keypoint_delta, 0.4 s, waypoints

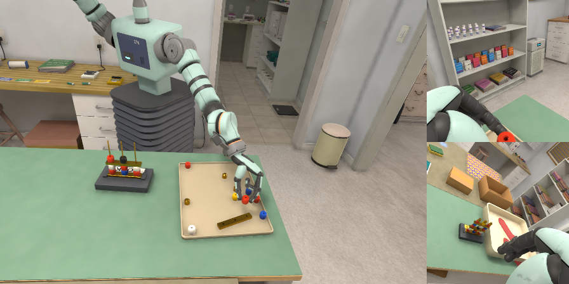R -503 62 917, 0 100 0, -56 0 -83, 81, tips 13 -10 103, 18 89 104, 3 90 105. L 123 453 468, -14 76 -63, -98 1 22, 7, tips 13 -25 104, 13 -53 105, 6 -37 55. Base. Camera 536, 5 53 85, 100 -9 0

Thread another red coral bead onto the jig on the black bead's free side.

R500500500500500500500501500 L431466540488501507473501505t501493498i501506499m500499498 B500500500
